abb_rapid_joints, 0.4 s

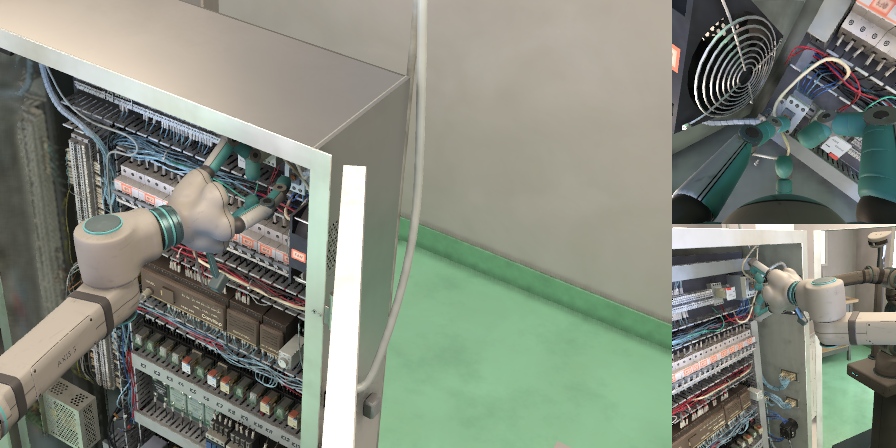R joints -8 -9 14 89 -97 29 9, 735 -21 1513, 94 -34 0, 34 94 0, 19, tips 0 0 179, 25 15 132, -24 14 132. Camera -378 -787 2428, 69 42 -59, 54 -84 4
MoveAbsJ [-8.5,-8.7,13.9,89.1,-97.5,28.9,8.7], vmax, fine, tool0;
g_MoveTo 18.7;
Set_thumb [0.0,0.1,178.5];
Set_index [25.0,14.7,131.9];
Set_middle [-24.5,14.1,132.5];

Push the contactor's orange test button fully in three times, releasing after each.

MoveAbsJ [-8.1,-5.7,13.7,86.2,-97.7,28.5,8.8], vmax, fine, tool0;
g_MoveTo 18.4;
Set_thumb [0.0,0.3,178.6];
Set_index [24.6,14.9,132.2];
Set_middle [-24.2,14.3,133.0];
